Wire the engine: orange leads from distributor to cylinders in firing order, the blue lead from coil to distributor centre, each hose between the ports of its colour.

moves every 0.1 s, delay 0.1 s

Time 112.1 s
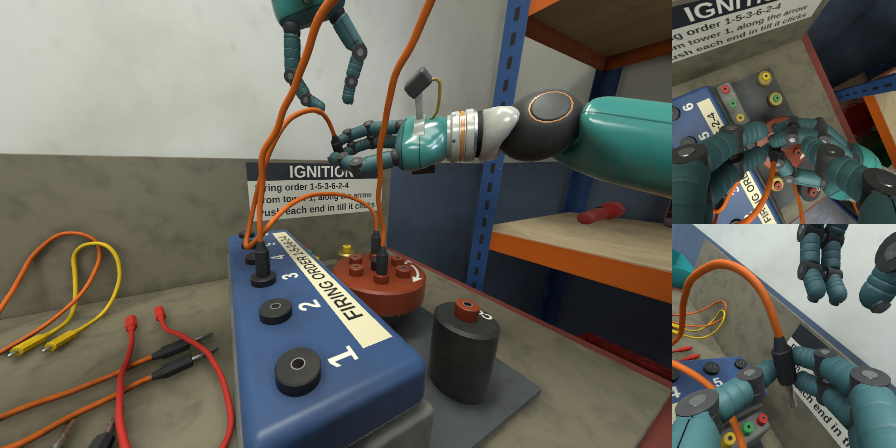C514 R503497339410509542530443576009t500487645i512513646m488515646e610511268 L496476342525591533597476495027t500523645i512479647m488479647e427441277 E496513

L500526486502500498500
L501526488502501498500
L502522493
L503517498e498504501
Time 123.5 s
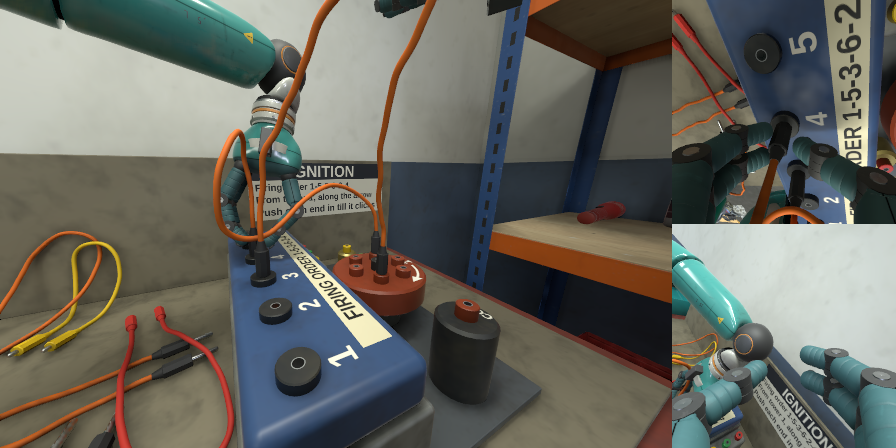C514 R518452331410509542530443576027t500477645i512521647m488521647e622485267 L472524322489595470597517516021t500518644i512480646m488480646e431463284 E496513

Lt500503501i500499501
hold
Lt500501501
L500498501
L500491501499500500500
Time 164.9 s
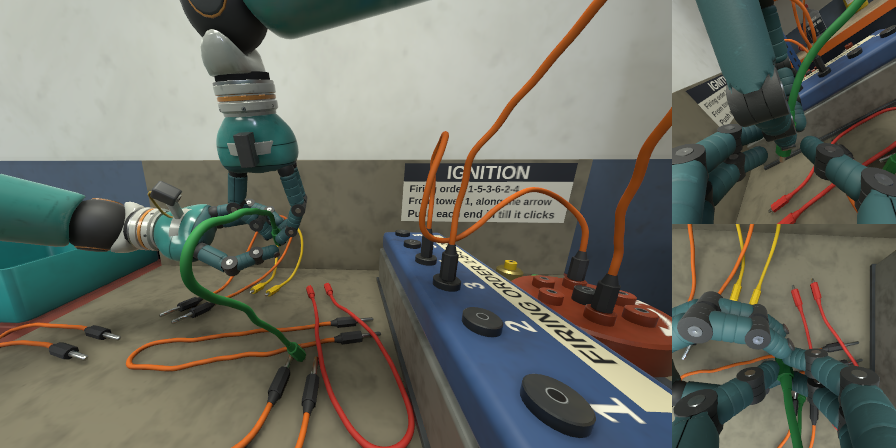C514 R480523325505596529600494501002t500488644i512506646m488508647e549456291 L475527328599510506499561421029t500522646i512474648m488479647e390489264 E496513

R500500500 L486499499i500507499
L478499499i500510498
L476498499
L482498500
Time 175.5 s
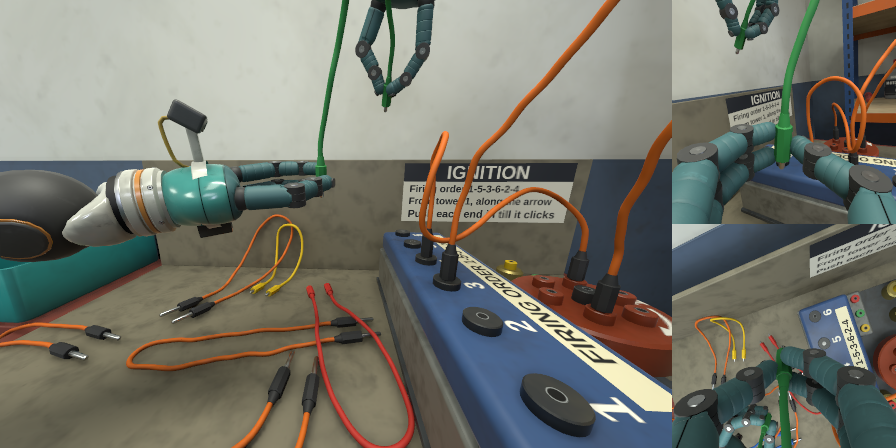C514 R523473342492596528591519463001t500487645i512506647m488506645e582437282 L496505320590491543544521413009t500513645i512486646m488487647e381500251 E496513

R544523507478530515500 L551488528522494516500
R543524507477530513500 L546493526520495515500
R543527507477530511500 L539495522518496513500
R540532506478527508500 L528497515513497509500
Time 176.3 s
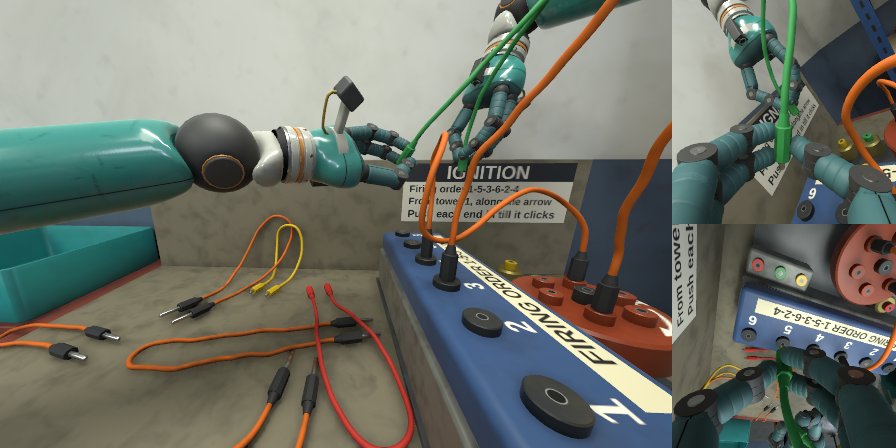C514 R556498346467593484530495405001t500487645i512505647m488506645e594455284 L523499335587499549538564433008t500512645i512486646m488487647e408508269 E496513

R510537501496505500500
R506537501499502500500 L500500500
R505537501
R504537501500500500500
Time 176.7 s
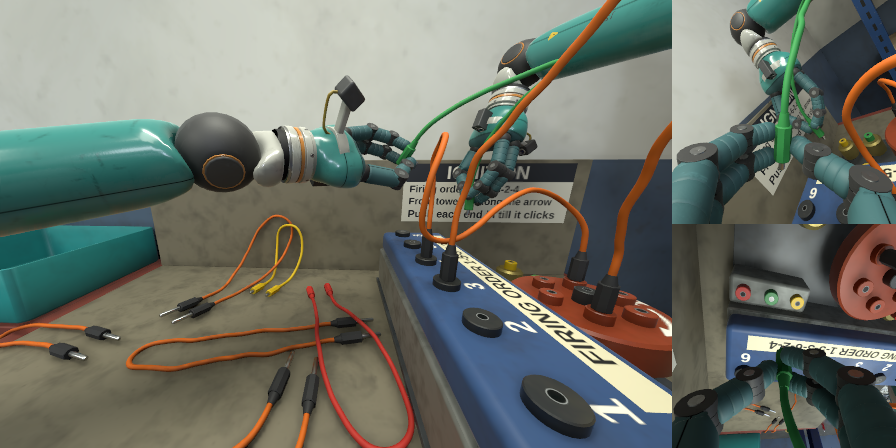C514 R561515347465592481524489404001t500487645i512505647m488506645e596464285 L523499335587499549538564434008t500512645i512486646m488487647e408509269 E496513

R503535500
R502528500
R502519500
R501509500
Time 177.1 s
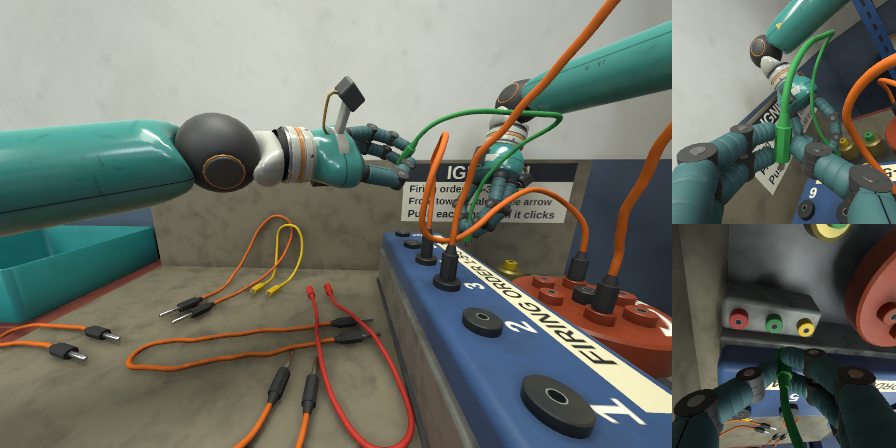C514 R562528347465592480524489404001t500487645i512505647m488506645e598471285 L523499335587500549538564434008t500512645i512486646m488487647e408509269 E496513

R500503500
hold
hold
R500503500503502498500t500522488i500495498
R499507500507503497500
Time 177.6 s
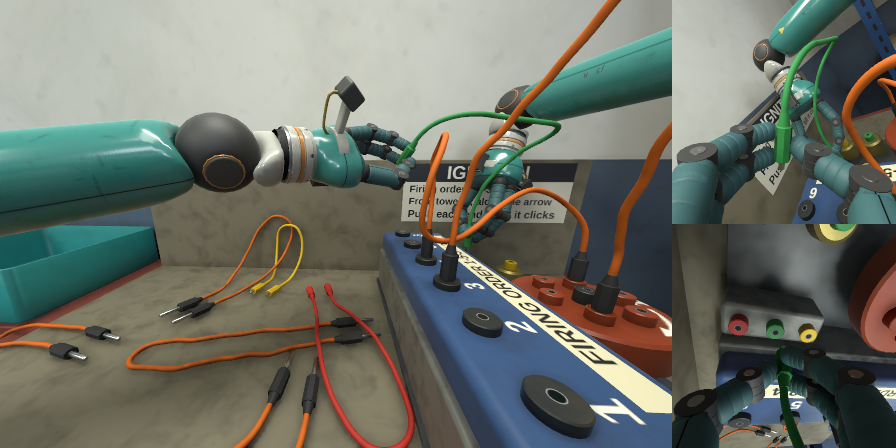C514 R562530347465592481524489403001t500487645i512505647m488506645e598472285 L523499335587499549538564434008t500512645i512486646m488487647e408509269 E496513

R500509499508503496500e516493491
R499509500507502496500
R499508500504501498500
R500510500
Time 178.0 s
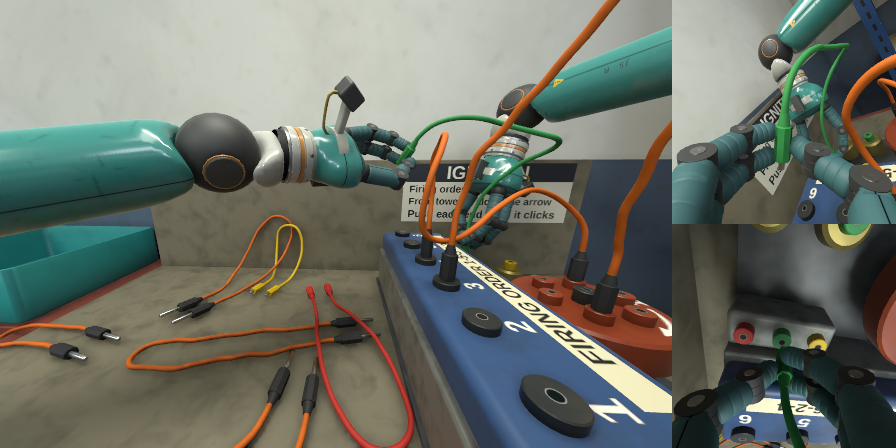C514 R562534347470595492520498402001t500488644i512506647m488506645e603470282 L523499335587499549538564434008t500512645i512486646m488487647e408509269 E496513

R500509500
R499509500
hold
R499507499
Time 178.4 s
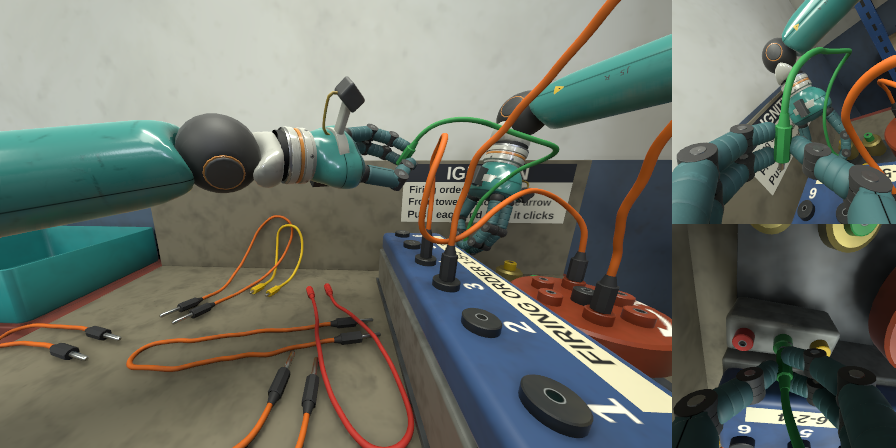C514 R562536348470595493520499402001t500488644i512506647m488507645e604471282 L523499335587499549538564434008t500512645i512486646m488487647e408509269 E496513

hold
hold
Rt500520490i500494498
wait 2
L500498501
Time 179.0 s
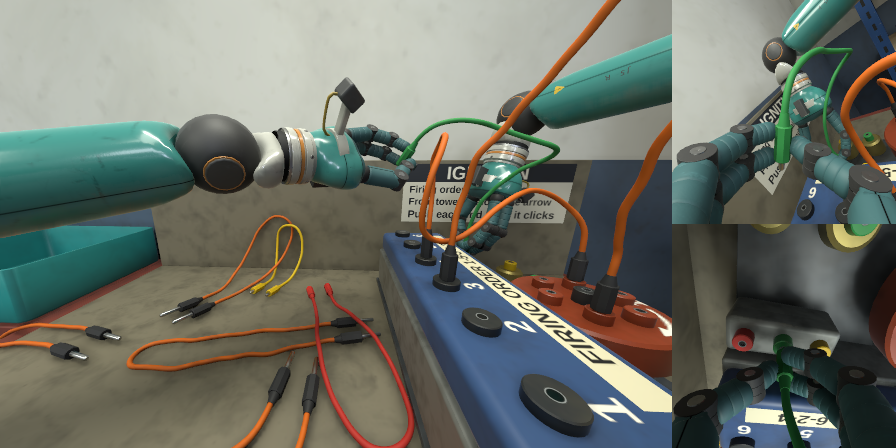C514 R562536348470595493520499402001t500488644i512506647m488507645e604471282 L523500335587499549538564434008t500512645i512486646m488487647e408509269 E496513

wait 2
L500500501t500490496i500509497
hold
R499507500
R500508500499500499500
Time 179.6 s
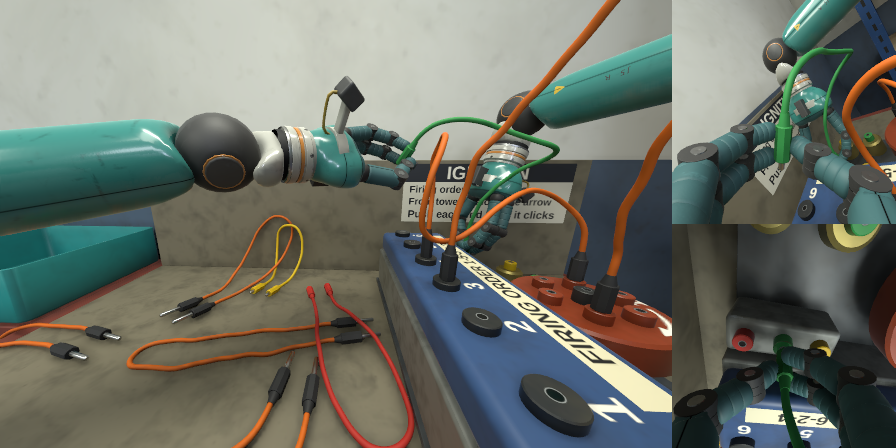C514 R562536348470595493520499402001t500488644i512506647m488507645e604471282 L523499335587499549538564434008t500513645i512487646m488487647e408509269 E496513

R500510500499500498500
R500511500
R500513499
R500515499t500521489i500483490m500482493
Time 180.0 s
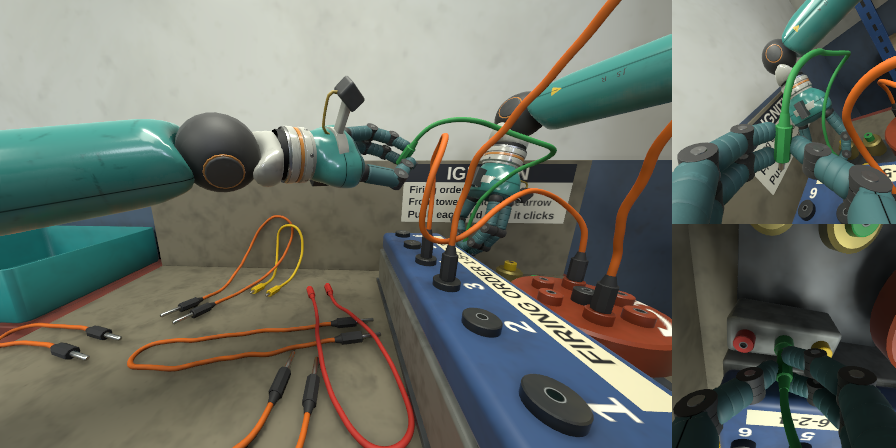C514 R562536348471595493519499402001t500488644i512506647m488506644e603471282 L523499335587499549538564434008t500513645i512487646m488487647e408509270 E496513

R500515499
hold
R500511499
hold
R500511499
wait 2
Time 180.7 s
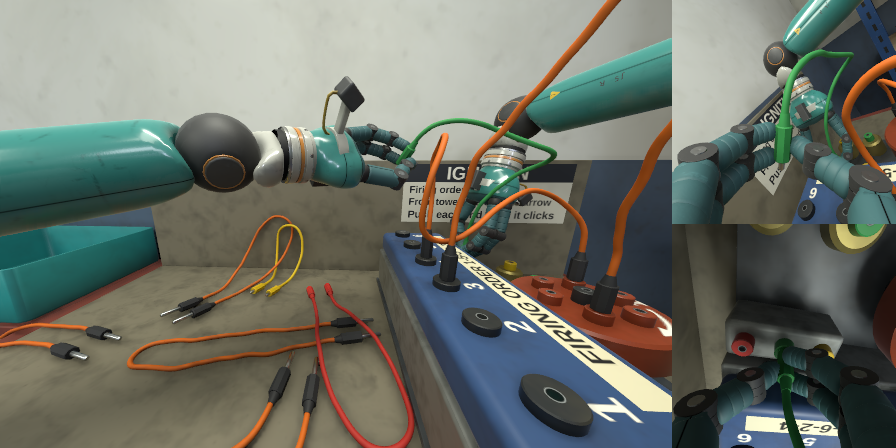C514 R562537348471595493519499402001t500489643i512507647m488507646e603472282 L523499335587499549538564434008t500513645i512487646m488487647e408509270 E496513

hold
L501501502
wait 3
R500508499
R500505499 L500500501
R500501499
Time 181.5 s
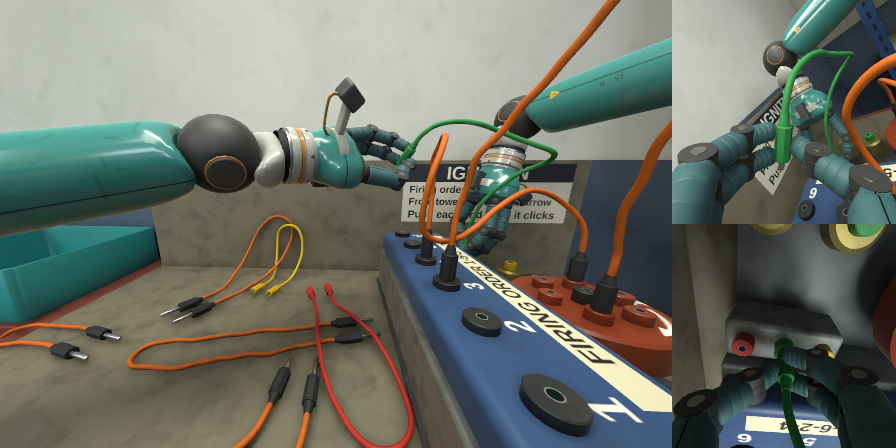C514 R562537348471595493519499402001t500489643i512507647m488507646e603471282 L523499335587499549538564434008t500513645i512487646m488487647e408509269 E496513

R500499499
R500499499
R500499499
hold
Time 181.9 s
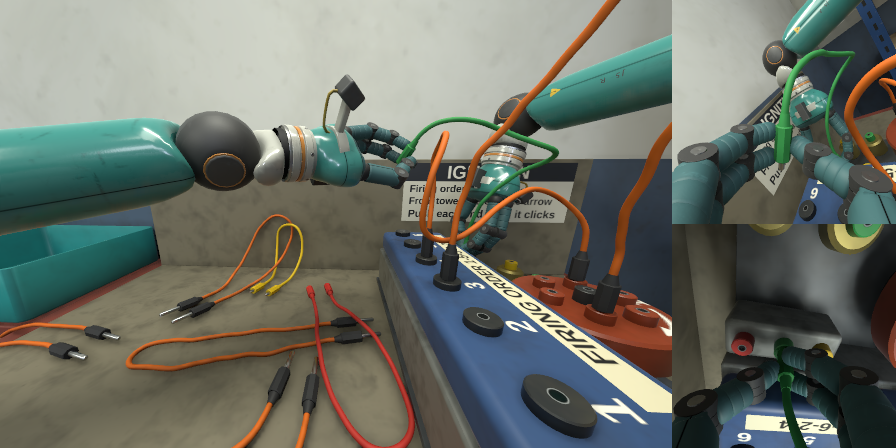C514 R562537348471596492519498402001t500489644i512506646m488507646e603471282 L523499335587499549538564434008t500513645i512487646m488487647e408509269 E496513

hold
hold
Rm500480490
L500502499
L500503499
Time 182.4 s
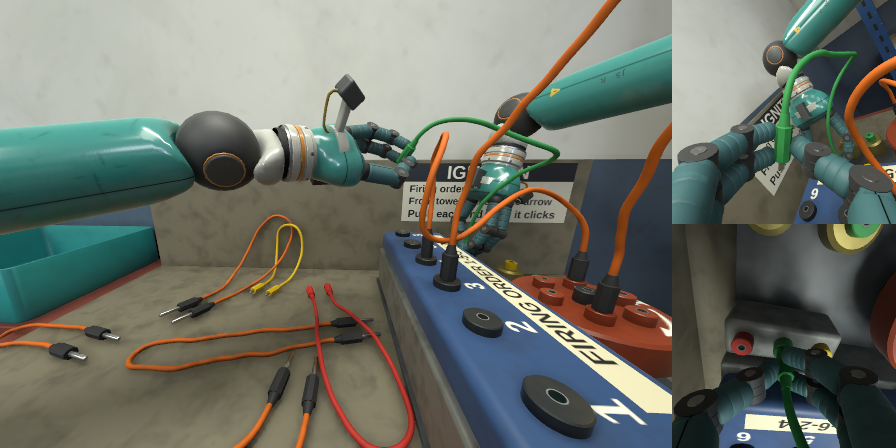C514 R562537347471596492519498402001t500489644i512506646m488507646e603471282 L523499335587499549538565434008t500513645i512487646m488487647e408509269 E496513

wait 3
Rt500513494i500490495m500488494
Rt500502499i500498499m500498499
Rt500499500i500501500m500501500
Rt500498500i500503500m500502500
Rt500497500i500504500m500503500
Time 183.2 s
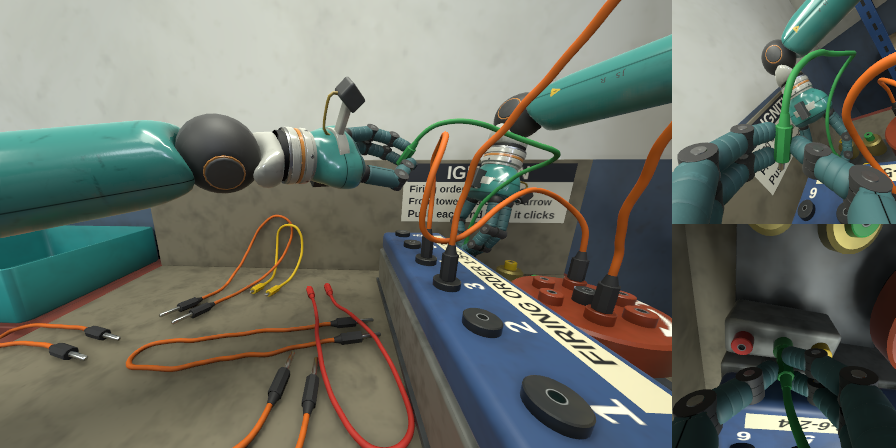C514 R562537348471596493519498402004t500487644i512507646m488509647e603471282 L523500335587499549538564434008t500513645i512487646m488487647e408509269 E496513

Rt500493500i500510500m500508500
Rt500488501i500516500m500514500
Rt500492501m500513499 Li500510496m500508497
Rt500497501i500507500m500507500
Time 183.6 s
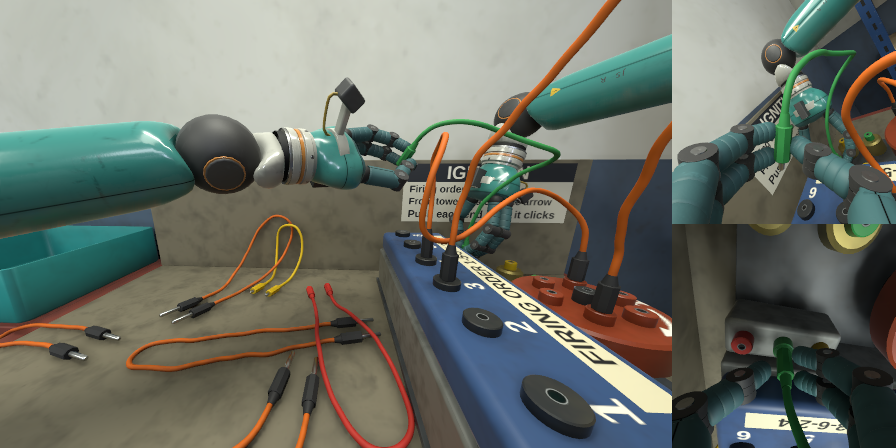C514 R562537348471596493519498402026t500477645i512520646m488520647e603471282 L523500335587499549538564434008t500513645i512487646m488487647e408509269 E496513

Rm500502500
Rm500499500
Rm500499500 L500500499
R500498500
R501491500
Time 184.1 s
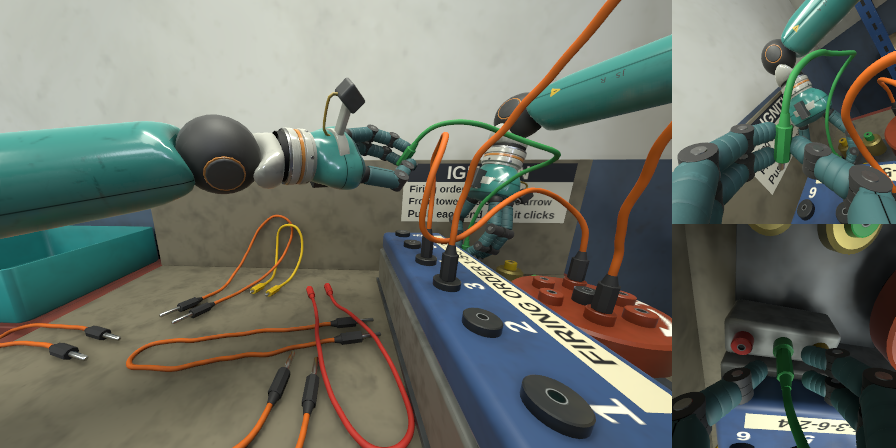C514 R562537347471596492519498402027t500478645i512522646m488522646e603471282 L523500335587499549538564434008t500513645i512487646m488487647e408510269 E496513

R503482501
R505474504
R507466506
R507456506
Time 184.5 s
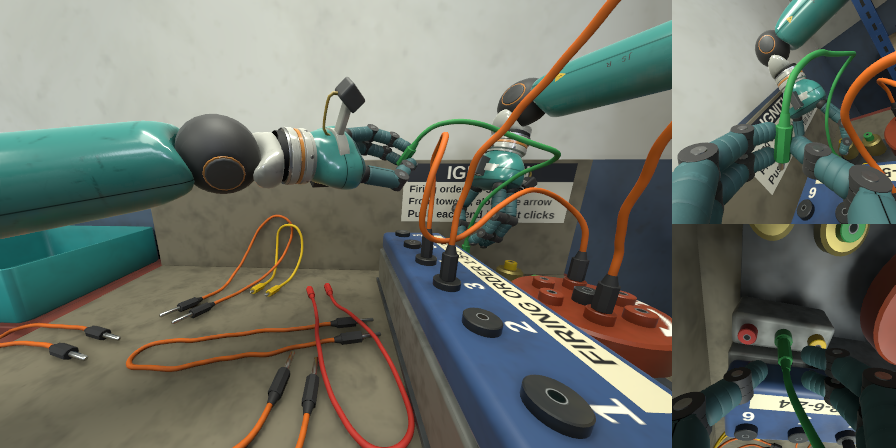C514 R563530348471596493519498402027t500478645i512522646m488522646e603468282 L523500335587499549538564434008t500513645i512487646m488487647e408510269 E496513

R503450504501496500500
R492449500506486501500
R480453495511476501500m500499500
R474461492515469501500
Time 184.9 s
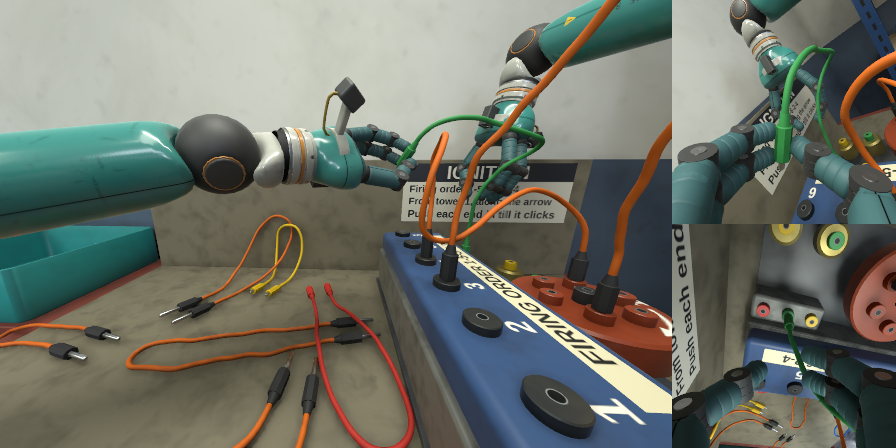C514 R563509350471596494528502404027t500478645i512522646m488522647e601460282 L523500335587499549538564434008t500513645i512487646m488487647e408510269 E496513

R471469491516466501500
R470475491516466500500
R470477491516466499500
R470478491516466498500e497488498
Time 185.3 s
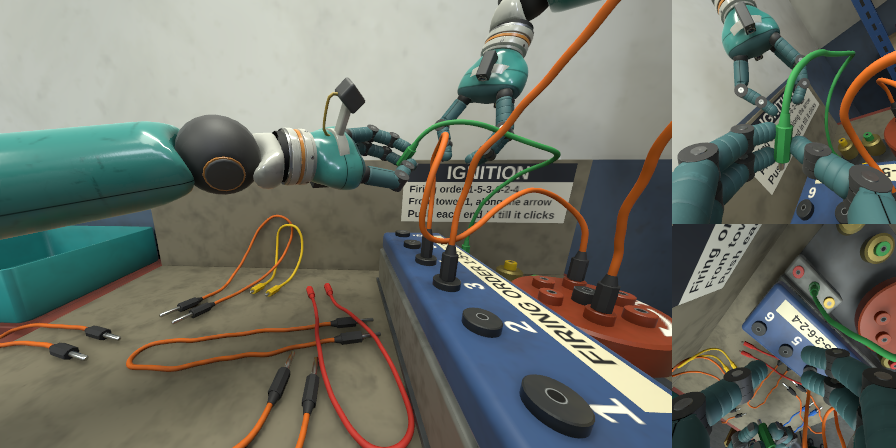C514 R551495346472596502569522431027t500478645i512522646m488521647e601454280 L523500335587499549538564434008t500513645i512487646m488487647e408510269 E496513

R469478491516466498500
R470478490516466497500
R472479491515467497500
R475483492513472497500
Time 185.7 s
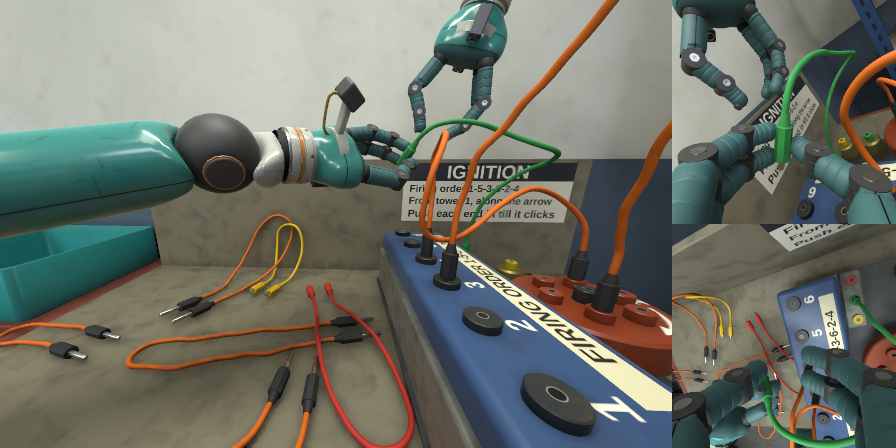C514 R538485343472595511593530480027t500478645i512522646m488521647e599449280 L523499335587499549538564434008t500513645i512487646m488487647e408510269 E496513

R480487494510478497500
R487491496507485497500
R492495498504491498500
R497498499502496500500
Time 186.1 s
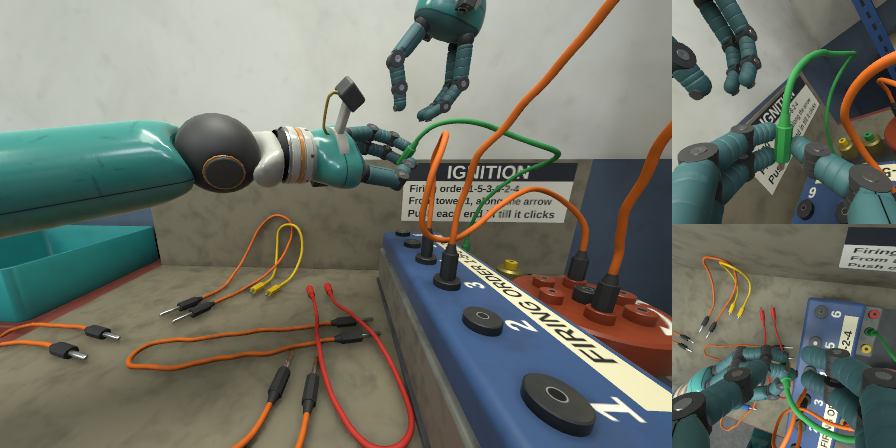C514 R530479340472595516595525517027t500478645i512522646m488521647e596447281 L523499335587499549538564434008t500513645i512487646m488487647e408509269 E496513

hold
R501500500 L500500500
hold
hold
